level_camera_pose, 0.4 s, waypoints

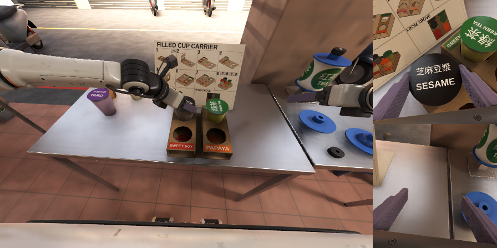R 423 280 338, 10 67 74, 99 0 -14, 101. L -6 348 393, 42 76 49, 76 0 -65, 87. Base. Camera 1266, 0 77 64, 100 0 0
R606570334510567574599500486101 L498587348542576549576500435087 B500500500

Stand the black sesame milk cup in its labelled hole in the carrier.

R606570334510567574599501486101 L498589348542576550576500435101 B499500500
